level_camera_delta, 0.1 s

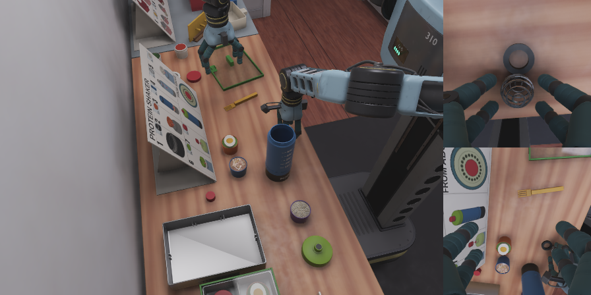R -48 636 802, 0 100 0, 93 0 37, 87, tips 19 -51 131, 19 52 131, -19 51 131, -19 -51 131. L 155 837 689, 0 100 0, -10 0 100, 45, tips 19 31 131, 19 -31 131, -19 -31 131, -19 31 131. Base. Camera 877, -6 80 60, 100 8 0

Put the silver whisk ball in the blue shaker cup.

R500500500500500500500t500499500i500500500m500500500r500500500 L500503499500500500501t500499500i500500500m500500500r500500500 B500500500
